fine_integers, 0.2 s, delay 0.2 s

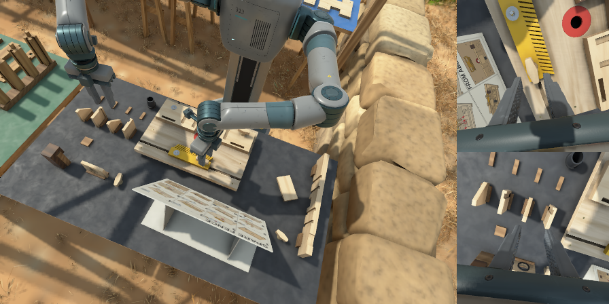R 623 -379 1000, -1 0 -100, -18 98 0, 42. L 649 27 925, 0 0 -100, -98 19 0, 38. Base. Camera 1047 154 1748, -48 -6 -87, -34 93 13
62268,-37923,100016,2837,-31223,6,4177,64904,2730,92549,-19934,24266,-24,3825,0,0,0

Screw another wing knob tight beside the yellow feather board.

62280,-37861,100035,2836,-31222,30,4177,68412,14052,94224,-19138,24896,-18,3825,1,-4,-3
